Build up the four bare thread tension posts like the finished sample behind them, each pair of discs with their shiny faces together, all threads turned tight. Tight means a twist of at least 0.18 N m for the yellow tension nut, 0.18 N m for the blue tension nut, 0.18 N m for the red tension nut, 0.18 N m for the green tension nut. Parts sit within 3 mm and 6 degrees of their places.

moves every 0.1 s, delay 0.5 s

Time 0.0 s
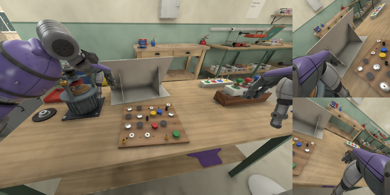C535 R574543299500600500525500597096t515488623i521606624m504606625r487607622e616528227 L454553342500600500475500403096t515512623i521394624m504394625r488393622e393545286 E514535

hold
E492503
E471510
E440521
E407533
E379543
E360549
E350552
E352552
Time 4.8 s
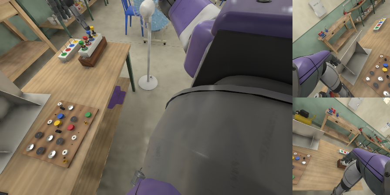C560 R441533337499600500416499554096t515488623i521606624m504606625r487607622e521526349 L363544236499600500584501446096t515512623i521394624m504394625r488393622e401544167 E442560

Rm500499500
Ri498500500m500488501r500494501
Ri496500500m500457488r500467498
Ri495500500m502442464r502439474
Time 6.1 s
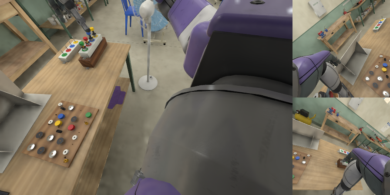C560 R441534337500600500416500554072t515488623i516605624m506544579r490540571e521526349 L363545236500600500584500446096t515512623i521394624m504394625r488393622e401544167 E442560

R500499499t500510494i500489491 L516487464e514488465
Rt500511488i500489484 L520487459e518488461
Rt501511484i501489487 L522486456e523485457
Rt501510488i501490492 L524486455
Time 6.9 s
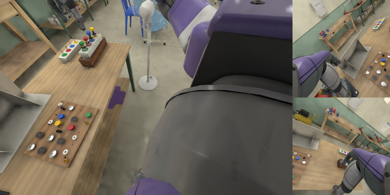C560 R441534337500600500416500554039t515508619i516582616m506543575r490540566e521526349 L369540221499600500584501446096t515512623i521394624m504394625r488393622e407538151 E442560

Rt500502500r500500501 L514494479e553445478
Rt500503500 L517492473e549468484
Rt500506498i501494498r500500499 L519492470
Rt501513496i502486495m500500497r500500497 L516494476
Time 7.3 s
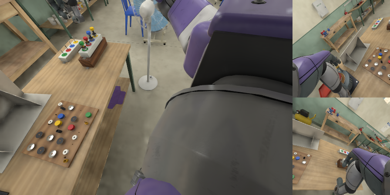C560 R441534337500600500416500554021t517522607i517571607m506543574r490540566e521526349 L378535204499600500584501446096t515512623i521394624m504394625r488393622e422526131 E442560

Rt500502500i500498500m500501500r500500499 L510496485
Rt500496501i499506502m500500501r500500501 L504498494
Rt500493502
Rm500500501
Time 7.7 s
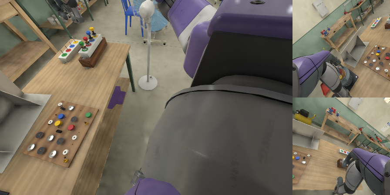C560 R441534337500600500416500554019t517523606i517570607m506543574r490540566e521526348 L385532195500600500584500446096t515512623i521394624m504394625r488393622e444504120 E442560

hold
hold
B501498502
B502495505
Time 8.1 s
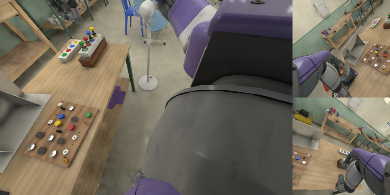C560 R441534337500600500416500554012t517528605i518566607m506544573r490540565e521526349 L389530187500600500584500446096t515512623i521394624m504394625r488393622e455502117 E442560

B503492509
B504489512
L500500500 B506486516
B507483519
B508481522
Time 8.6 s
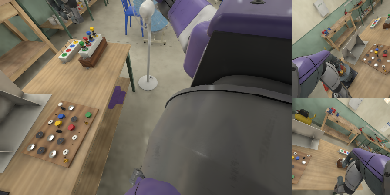C560 R441534337500600500416500554018t517524606i517570607m506543574r490540566e521526349 L389530188500600500584500446096t515512623i521394624m504394625r488393622e454502117 E442560

B509478525
B511475528
B512473531
B513471533
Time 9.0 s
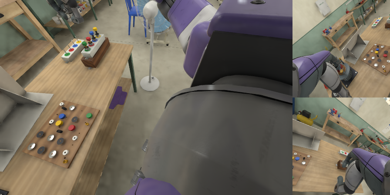C560 R441534337500600500416500554018t517524606i517570607m506543574r490540566e520526349 L389530187500600500584500446096t515512623i521394624m504394625r488393622e454502117 E442560

B513470535
B514467538
B515466539
B516463541
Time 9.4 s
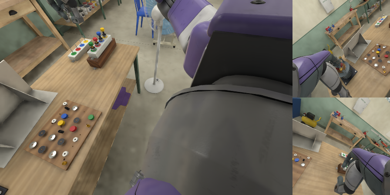C560 R441534337500600500416500554018t517524606i517570607m506543574r490540566e520526349 L389531187500600500584500446096t515512623i521394624m504394625r488393622e454502117 E442560

B517463542
B517462544
B517461545
B518460546
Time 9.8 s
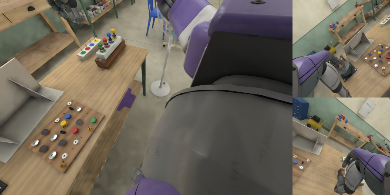C560 R441534337500600500416500554018t517524606i517570607m506543574r490540566e520526349 L389530187500600500584500446096t515512623i521394624m504394625r488393622e455502117 E442560

B518461545
B517461544
B517460545
B517462544
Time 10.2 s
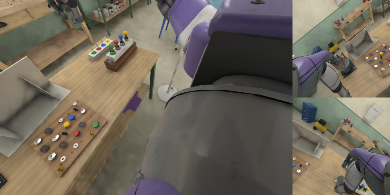C560 R441534337500600500416500554018t517524606i517570607m506543574r490540566e520526349 L389530187500600500584500446096t515512623i521394624m504394625r488393622e454502117 E442560

B517462544
B517463542
B516464541
B515466540
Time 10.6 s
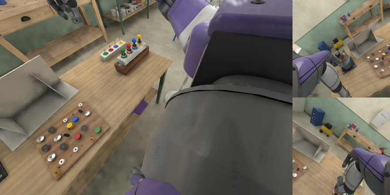C560 R441534337500600500416500554018t517524606i517570607m506543574r490540566e521526349 L389530187500600500584500446096t515512623i521394624m504394625r488393622e455502117 E442560

B514467538
B514468536
B513471533
B512472532
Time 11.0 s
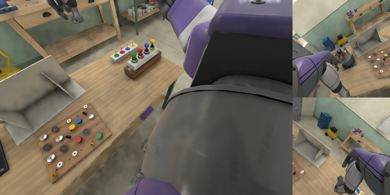C560 R441534337500600500416500554018t517524606i517570607m506543574r490540566e520526349 L389530187500600500584500446096t515512623i521394624m504394625r488393622e454502117 E442560

B510475528
B509478525
B509480522
B507483519
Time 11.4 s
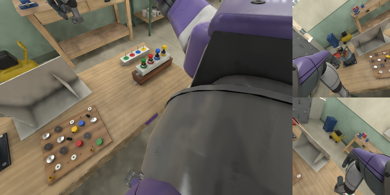C560 R441534337500600500416500554018t517524606i517570607m506543574r490540566e520526348 L389530187500600500584500446096t515512623i521394624m504394625r488393622e454502117 E442560

B506486516
B504489513
B503492509
B502495506
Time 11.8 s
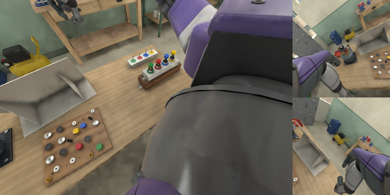C560 R441534337500600500416500554018t517524606i517570607m506543574r490540566e520526348 L389530187500600500584500446096t515512623i521394624m504394625r488393622e454502117 E442560

hold
hold
hold
hold
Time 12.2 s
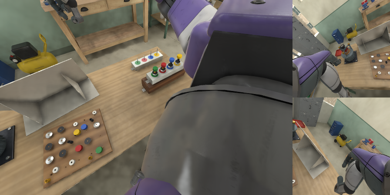C560 R441534337500600500416500554018t517524606i517570607m506543574r490540566e520526348 L389530187500600500584500446096t515512623i521394624m504394625r488393622e454502117 E442560

hold
hold
hold
hold
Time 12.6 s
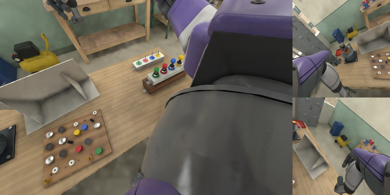C560 R441534337500600500416500554018t517524606i517570607m506543574r490540566e521526348 L389530187500600500584500446096t515512623i521394624m504394625r488393622e455502117 E442560

E508498
E532493
E564487
E594481
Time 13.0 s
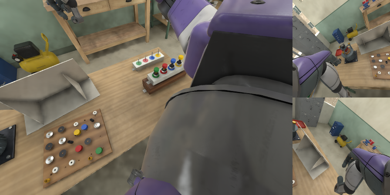C560 R441534337500600500416500554018t517524606i517570607m506543574r490540566e521526349 L389530187500600500584500446096t515512623i521394624m504394625r488393622e454502117 E442560

E607478
E600479
E574485
hold
hold
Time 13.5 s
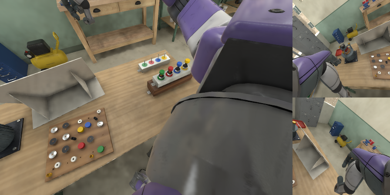C559 R452535342500600500422500563018t517524606i517570607m506543574r490540566e533526345 L385531199500600500578500437096t515512623i521394624m504394625r488393622e442502122 E448559

hold
hold
hold
hold
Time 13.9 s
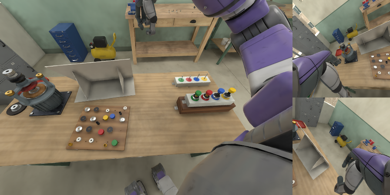C554 R501536349500600500454500589018t517524606i517570607m506543574r490540566e576528319 L381532245500600500545500411096t515512623i521394624m504394625r488393622e402504152 E472554

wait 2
R498503498498500501500
R496507495496501503500
R493512491493502505500
R490516486490502507500e505504497
